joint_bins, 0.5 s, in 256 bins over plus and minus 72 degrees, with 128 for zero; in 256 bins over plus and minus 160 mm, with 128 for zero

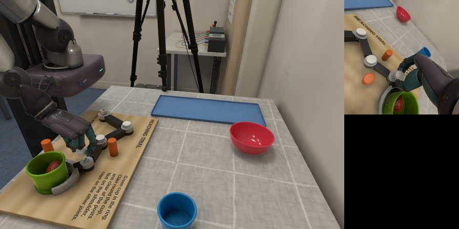R joints 111 43 40 130 41 17 -127, 246 -253 98, 0 0 -100, 99 13 0, 25, tips 15 25 124, 24 64 125, 6 65 125, -10 43 56, -22 42 51. Torso joints 675. Base. Camera 578 -665 498, -14 84 -52, 98 17 1

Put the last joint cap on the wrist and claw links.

125 135 125 128 138 123 116 26 128 128 128 128 128 128 128 128 128 128 128 128 128 128 128 128 128 128 128
